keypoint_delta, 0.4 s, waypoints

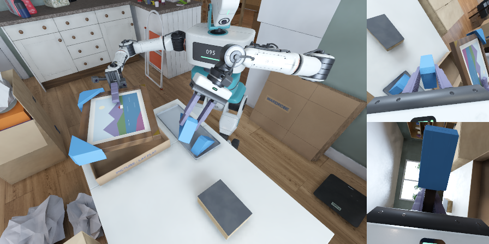R -263 410 530, 30 -2 -95, 1 100 -2, 20. L 5 443 443, -51 81 -30, -84 -54 -2, 43. Base. Camera 675, -2 70 72, 100 3 0

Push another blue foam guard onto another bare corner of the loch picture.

R494496506500515502500475501 L512477424464463539432470519 B500500500
